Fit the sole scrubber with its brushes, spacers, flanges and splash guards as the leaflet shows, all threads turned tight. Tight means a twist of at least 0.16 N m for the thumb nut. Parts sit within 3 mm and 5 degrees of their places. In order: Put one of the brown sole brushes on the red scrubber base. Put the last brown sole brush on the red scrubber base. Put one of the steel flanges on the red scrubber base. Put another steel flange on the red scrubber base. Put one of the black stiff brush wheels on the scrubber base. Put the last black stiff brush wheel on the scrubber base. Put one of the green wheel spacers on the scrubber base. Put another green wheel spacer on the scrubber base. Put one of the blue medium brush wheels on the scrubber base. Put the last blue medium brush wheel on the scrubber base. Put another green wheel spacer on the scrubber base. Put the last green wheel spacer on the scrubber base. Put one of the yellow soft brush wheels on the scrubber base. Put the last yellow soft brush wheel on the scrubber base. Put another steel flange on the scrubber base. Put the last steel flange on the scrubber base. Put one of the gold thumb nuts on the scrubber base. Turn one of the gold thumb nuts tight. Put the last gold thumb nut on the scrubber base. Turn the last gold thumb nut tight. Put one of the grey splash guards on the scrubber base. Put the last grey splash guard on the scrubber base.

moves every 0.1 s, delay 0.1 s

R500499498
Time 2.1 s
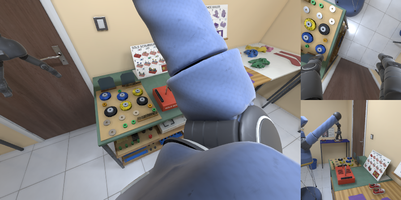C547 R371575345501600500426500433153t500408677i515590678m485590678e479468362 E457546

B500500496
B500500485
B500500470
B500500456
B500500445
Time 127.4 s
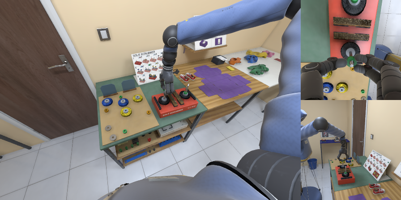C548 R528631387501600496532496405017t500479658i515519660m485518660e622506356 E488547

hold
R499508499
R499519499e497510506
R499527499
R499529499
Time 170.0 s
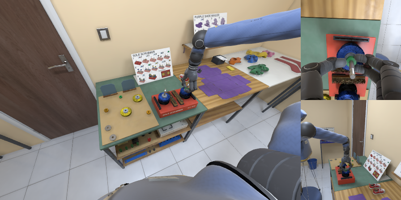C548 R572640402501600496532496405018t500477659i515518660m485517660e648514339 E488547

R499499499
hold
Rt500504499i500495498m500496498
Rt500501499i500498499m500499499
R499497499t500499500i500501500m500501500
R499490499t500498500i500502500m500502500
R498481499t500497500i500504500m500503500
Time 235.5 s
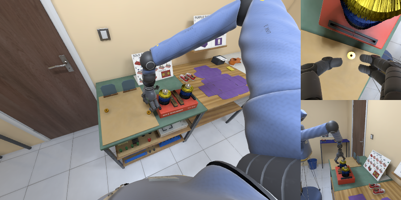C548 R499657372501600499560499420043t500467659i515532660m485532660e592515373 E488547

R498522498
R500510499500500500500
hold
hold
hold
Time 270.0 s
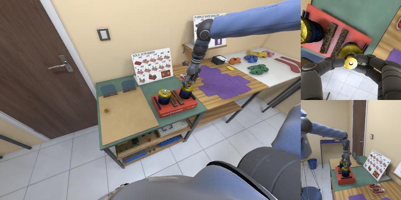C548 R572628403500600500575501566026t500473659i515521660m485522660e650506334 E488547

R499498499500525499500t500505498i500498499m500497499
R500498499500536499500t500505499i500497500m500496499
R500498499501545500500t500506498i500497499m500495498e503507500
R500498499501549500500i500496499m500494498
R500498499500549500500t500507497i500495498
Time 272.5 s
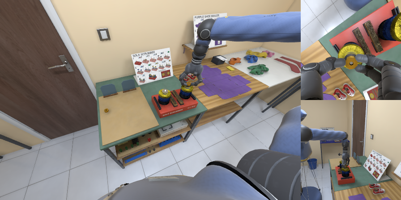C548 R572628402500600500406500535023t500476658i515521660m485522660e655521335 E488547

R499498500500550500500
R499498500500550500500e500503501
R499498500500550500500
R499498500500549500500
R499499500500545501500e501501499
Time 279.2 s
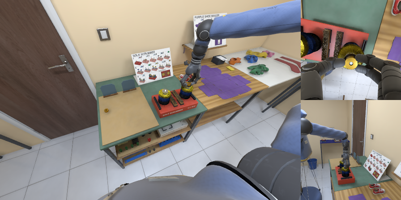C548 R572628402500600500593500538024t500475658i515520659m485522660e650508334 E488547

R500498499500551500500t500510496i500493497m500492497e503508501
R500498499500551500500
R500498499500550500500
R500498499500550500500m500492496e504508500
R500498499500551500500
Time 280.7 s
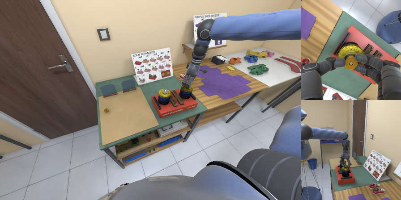C548 R573628402500600500430500429023t500476659i515520660m485522660e654518335 E488547

R499498499500548500500
R499498499500541500500
R499498499500532500500e503504499
R499498499500527500500e500493498
R499498499500526500500e498488498
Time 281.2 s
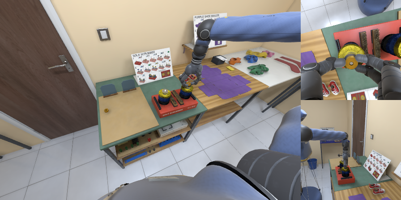C548 R573628402500600500400500498023t500476659i515520660m485522660e655520335 E488547

R499498499500526500500
R499498499500526500500
R499498499500526500500e501503500
R499498499500526500500
R499498499500521500500
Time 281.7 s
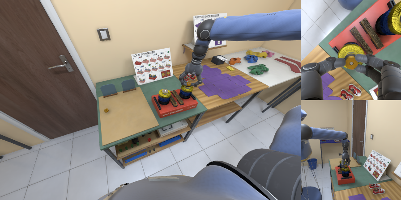C548 R573628402500600500410500544023t500476659i515520660m485522660e654518335 E488547

R499498500500514500500
R499498499500497500500
hold
hold
hold
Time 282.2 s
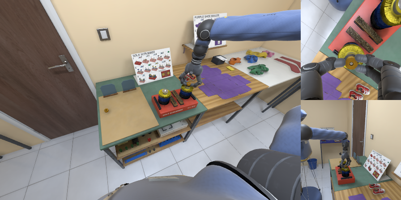C548 R572628402500600500417500555023t500476659i515519659m485522660e654518335 E488547

hold
Rt500506497i500496498m500493497
Rt500502499i500499499m500498499
R500497499t500499500i500501500m500501500
R500495499t500498500i500502500m500502500
R500489499t500497500i500503500m500503500
R498481499t500496500i500505500m500504500e499491497
R491472497t500493500i500511499m500508499e492476498
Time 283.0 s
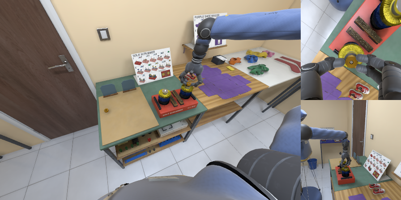C548 R573626402500600500417500555029t500473659i515522660m485525660e654518334 E488547

R480468495500499500500t500495500i500510500m500506500e486471501
R465473493500497500500i500506500e479476510
R453485491500494499500e474484518
R446495490500491499500e468488524
R444502490500488500500e465491525
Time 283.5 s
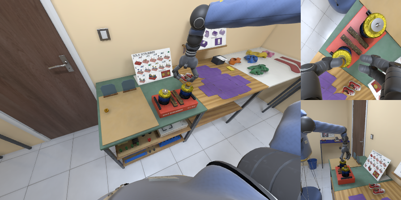C548 R557615400501600500414500550042t500467659i515532660m485531660e645505338 E488547

R445506490500485501500e465494525
R446509489500483501500e465497525
R449510490500481501500e465500524
R452511491500480501500e466501522
R455511492500481501500e466501520
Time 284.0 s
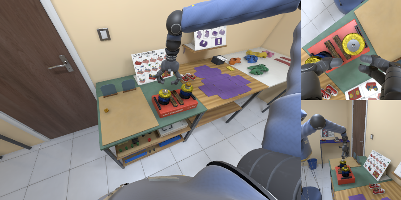C548 R529619395501600500403501523042t500467659i515532660m485531660e625501352 E488547

R455511491500481501500e465501519
R455511491500480500500e464503519
R455511491500480501500e463503518
R455511491500481501500e464507518
R455511491500481501500e465513518
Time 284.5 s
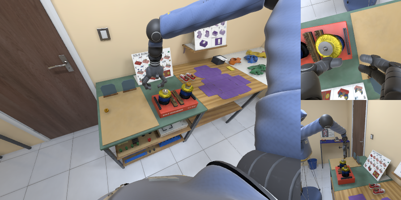C548 R506626391501600500401501487042t500467659i515532660m485531660e605500362 E488547

R455512491500480500500
R456511492501481500500
R455510491501481501500
R455511491500481501500e459505511
R455512491500480501500e457504509
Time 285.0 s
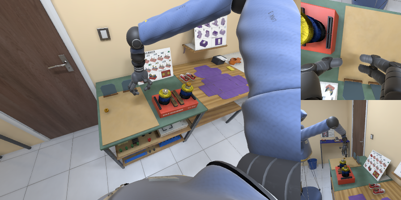C548 R482632387500600500412500453042t500467659i515532660m485531660e584504371 E488547

R455512491501480500500
R455512491501481500500
R455511491500481501500
R455511492500481501500e457507503
R455511492500480501500e455505501
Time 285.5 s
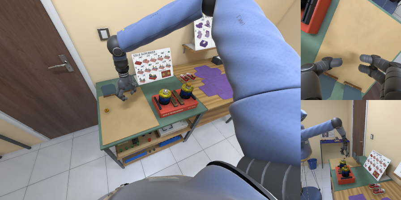C548 R459640384500600500434500425042t500467659i515532660m485531660e560506375 E488547

R453512491501480500500e452507500
R451514490501481501500e451511499
R449517490500483501500e450513497
R449519490500485501500
R449523490501488500500
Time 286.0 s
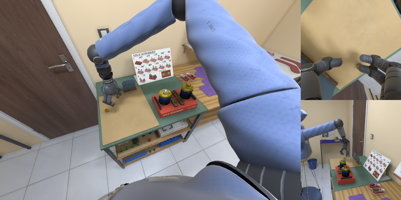C548 R433648380500600499463499407042t500467659i515532660m485531660e533509374 E488547

R453527491501492500500
R462531493501495501500
R473532495501497501500e472527498
R486527497e482521499
R495518498e492515501
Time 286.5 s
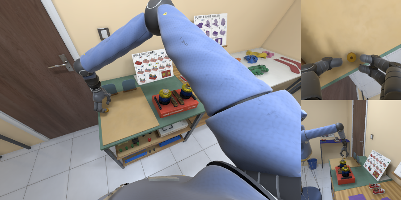C548 R414664376501600500475500403042t500467659i515532660m485531660e511521372 E488547

R499508499e500508502
R500502499e500504501
hold
hold
hold
R500501500
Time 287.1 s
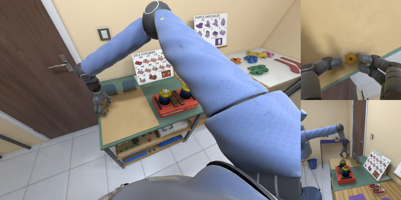C548 R413667376500600500475500403042t500467659i515532660m485531660e508525372 E488547

R500503500
R500504500
R500504499
R500504499
R499504499
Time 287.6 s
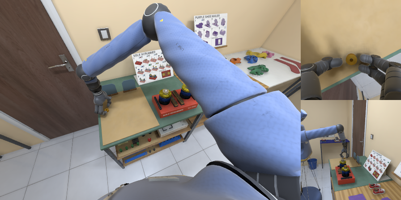C548 R413669377500600500475500403042t500467659i515532660m485531660e508526372 E488547

R499504499
R500504499
R500503499
R500503499
R499504499
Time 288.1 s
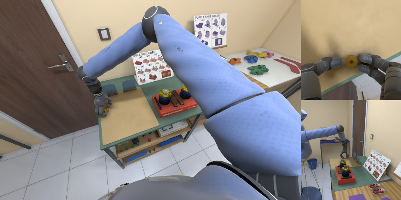C548 R413672377500600500475500403042t500467659i515532660m485531660e508528373 E488547

R499504499
hold
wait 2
Rt500501500i500495500m500495500
R500499499
Rt500504500m500495500
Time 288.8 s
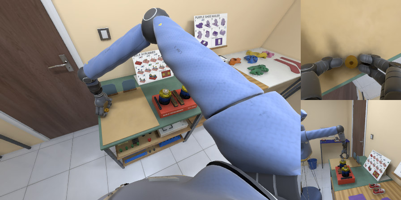C548 R413673377500600500475500403042t500467659i515531660m485531660e507529373 E488547

Rt500506500i500495500m500495500
Rm500495500
Ri500496501m500495500
Rt500503500i500495501m500495500
Rt500503500i500495500m500495500
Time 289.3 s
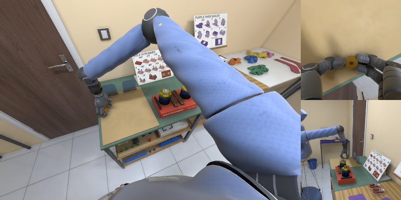C548 R413673377500600500475500403028t500473659i515524660m485523660e507530373 E488547

Rt500499500i500499500m500499500
Rt500501499i500499499m500498499
Rt500504497i500497498m500497498
Rt500506497i500496498m500496498
R500497499i500496498m500496498
R500492499t500507498i500494498m500494498
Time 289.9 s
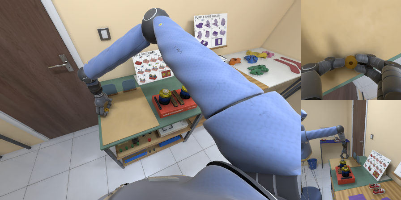C548 R413674377500600500475500403025t500474658i515522660m485520660e507530373 E488547

R502484499t500506498
R507475500
R518468501500498500500e519476501
R532465503500495500500e533470503
R544466504499491500500e542469504
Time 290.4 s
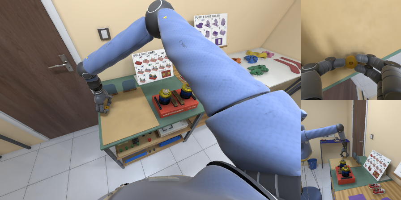C548 R419663377500600501477501403024t500474658i515521660m485520660e517519373 E488547

R549469504499487500500e546470503
R549474504500484499500e544472501
R546478504500481499500e540475499
R542481504500480499500e537477497
R540482504499480499500e535478496
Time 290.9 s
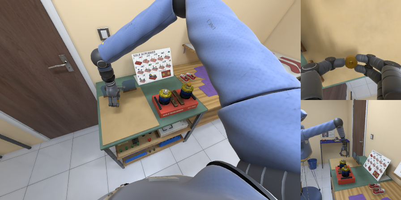C548 R441650379499600501500501400024t500474658i515521660m485520660e535506373 E488547

R541482503499480499500e535479495
R541481504500480499500e536478493
R540482503500480499500e535480492
R539481503500480499500e535481491
R540481503500480499500e538484491
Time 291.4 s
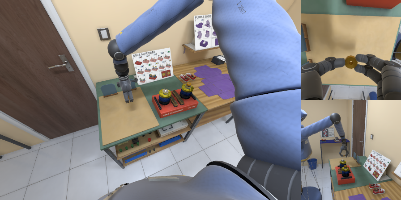C548 R463641381499600500537500407024t500474658i515521660m485520660e555493369 E488547

R540481503500480499500e546497496
R540482503500480500500e547501496
R540482504500480500500e544496492
R540481504500480499500e545501492
R540481502500480499500e545503491
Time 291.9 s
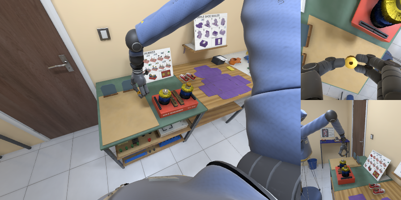C548 R484632383499600500568501427024t500474658i515521660m485520660e578488364 E488547

R542481503500480499500e544499488
R544480504500480499500e548505488
R547480504500482499500e551507485
R551481504500485499500e551505481
R550485504500489499500e551513483
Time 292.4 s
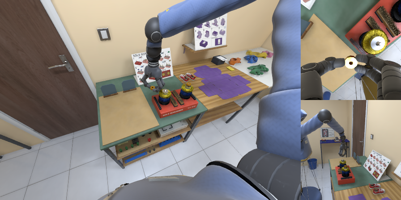C548 R507622386499600500590501455024t500474658i515521660m485520660e604490357 E488547

R545494503500493499500e545520487
R533504502
R517510501
R505510500
R500505499500500499500
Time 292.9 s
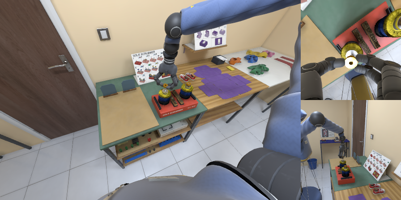C548 R527620387499600500594501466024t500474658i515521660m485520660e623496350 E488547

R499500499
hold
hold
R499499499
R499500498
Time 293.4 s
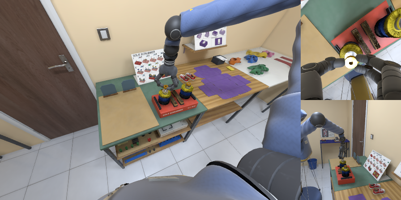C548 R528622388500600500594500466024t500474658i515521660m485520660e623496351 E488547

R499501498
R500502498
R500503498
R499503498
R499504499
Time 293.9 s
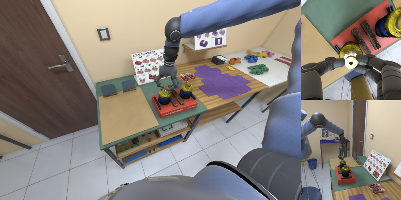C548 R528624387500600500594500466024t500474658i515521660m485520660e623497351 E488547

R499504499
R499504499
R499504499
R499503499
R499501499m500494497
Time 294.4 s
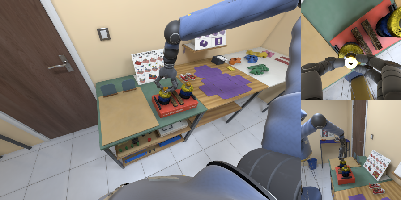C548 R528627387500600500594500466024t500474658i515521660m485520660e623499353 E488547

R499498499
hold
hold
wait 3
R499499499500512500500t500506498m500494497
R499499499500525500500t500507498i500494498m500493497
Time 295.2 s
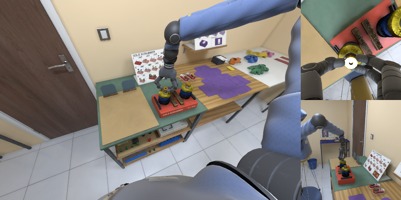C548 R528627387500600500594500465024t500474658i515521660m485520660e623499353 E488547

R499499499500536500500e504509502
R499499499500544500500
R499499499500549500500e504508502
R499499499500550500500
R499499499500549500500e503509502
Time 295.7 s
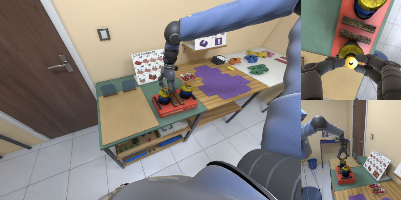C548 R528627387500600500545500411023t500475659i515521660m485520660e624503353 E488547

R500499500500549500500
R499499500500550500500e502508502
R499499500500550500500
R500499500500549500500e504507501
R500499500500549501500
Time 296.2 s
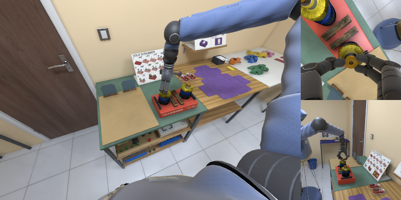C548 R528627388500600500457500409023t500475659i515521660m485520660e625506354 E488547

R500499499500550501500e504507500
R500499499500550500500
R500499500499549500500
R500499500499549500500e505508501
R500499499500550500500
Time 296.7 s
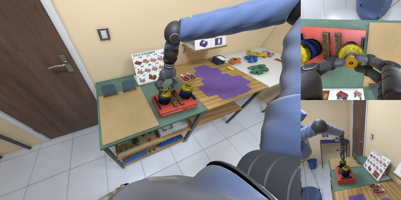C548 R528627388500600500403500477023t500475659i515521660m485520660e627510355 E488547

R500499499500550500500
R500499499500549501500e504508500
R500499499500549500500
R500499499500550500500e502506501
R500499500500550500500
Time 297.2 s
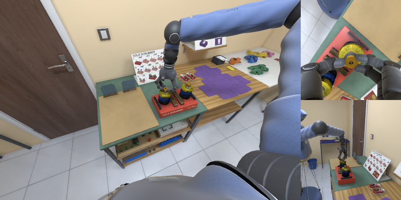C548 R528627387501600500422500562023t500475659i515521660m485520660e627512356 E488547

R500499499500546501500e502502499
R500499499500538501500e498492497
R500499499500527500500e498490497
R500499499500514500500
hold
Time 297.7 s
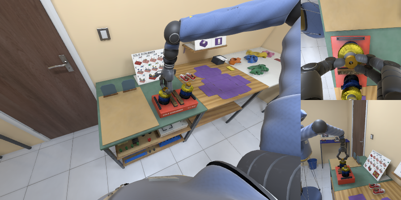C548 R528627387500600500478500598023t500475659i515521660m485519660e627510355 E488547

hold
R499498499500500500500
hold
hold
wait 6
R500499499500499500500t500504498i500496498m500497498
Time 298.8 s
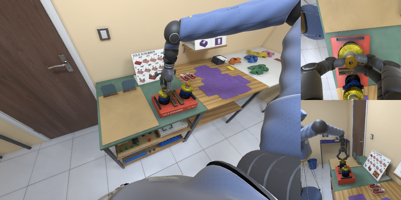C548 R528627387500600500480500598023t500475659i515521660m485519660e627510355 E488547

R500499499500496500500t500501500i500499500m500499500
R500499500500493500500t500499500i500501500m500501500
R500499500500488500500t500497500i500503500m500503500
R500500499500479500500t500496500i500504500m500504500
R499500499501470500500i500504500m500504500e500498499
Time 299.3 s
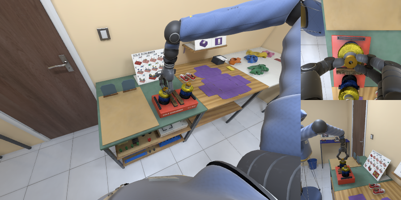C548 R528627387500600500466500594028t500472659i515523661m485521660e627510355 E488547

R499499499501461500500
R498497499500455500500t500501500i500502500m500503500e498496499
R499498499500452499500
R499498499501451499500t500502500m500502500e498495499
R499499499500451500500
